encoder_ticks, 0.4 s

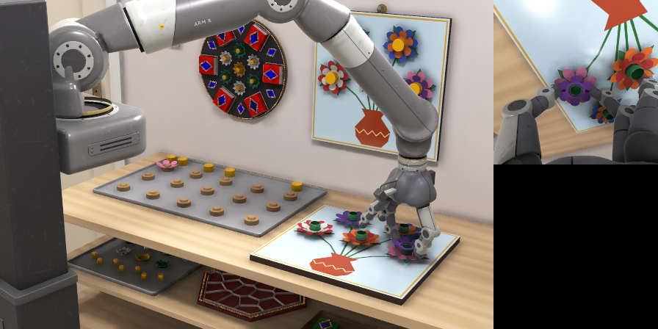R joints 36 68 0 69 -6 47 -128, 624 -387 855, 8 2 -100, 25 97 4, 51, tips 0 -39 176, 30 114 166, 0 35 178, -30 114 165. Torso joints 902. Base. Camera -680 -1134 1527, 69 65 -32, 69 -72 1
2455,2827,2046,2831,1974,2579,595,51,0,-39,176,30,114,166,0,35,178,-30,114,165,902,0,0,2048

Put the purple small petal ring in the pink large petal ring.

2455,2829,2047,2830,1975,2576,596,36,0,-37,175,30,114,166,0,33,177,-30,114,166,902,0,0,2048
